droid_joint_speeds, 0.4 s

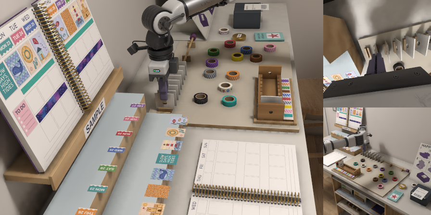R joints 14 89 -98 67 -88 83 -137, 843 210 69, 0 0 -100, 17 -99 0, 2. Torso joints 649. Camera 442 1105 647, 35 -77 -53, -93 -37 -8

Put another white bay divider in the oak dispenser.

[0.40, 0.16, 0.00, 0.92, -0.03, 0.03, 0.56, 1.00, 0.000]
